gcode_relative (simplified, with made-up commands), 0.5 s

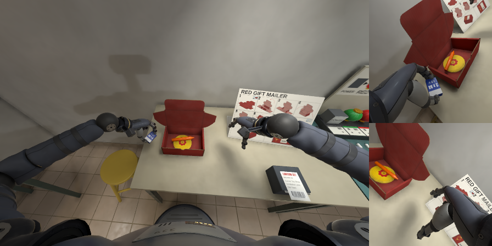R 446 -242 972, 0 0 -100, 98 20 0, 96, tips 15 -13 123, 24 106 124, 6 106 126, -10 40 66, -22 39 59. L 486 182 906, -8 -18 -98, -82 57 -4, 48, tips 16 -16 124, 23 -76 125, 7 -82 125, -10 -43 55, -22 -42 51. Base. Head 0 50. Camera 127 0 1442, 64 0 -77, 0 -100 0

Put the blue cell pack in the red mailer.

T2 G91 G1 X-3.5 Y-71.0 Z5.1 A3.7 B-3.1 C-19.8 S33.4
